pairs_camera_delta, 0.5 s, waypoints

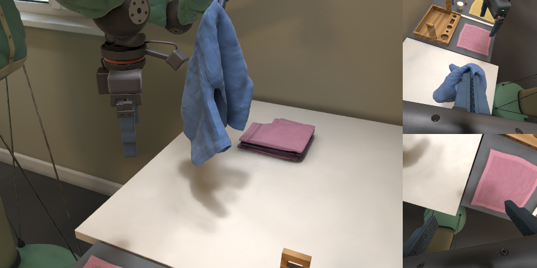R -120 -4 669, -1 88 48, 12 47 -87, 110. L 38 -281 846, -24 94 -25, -94 -16 30, 3. Base. Camera 622, 0 -88 -47

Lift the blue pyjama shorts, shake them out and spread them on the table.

R: position x=+0 y=+0 z=+0 | L: position x=+5 y=+4 z=+0 rotation rx=+1.5 ry=-8.1 rz=-3.8 grip=-3 | base forward=+0 left=+0 turn_left=+0.0
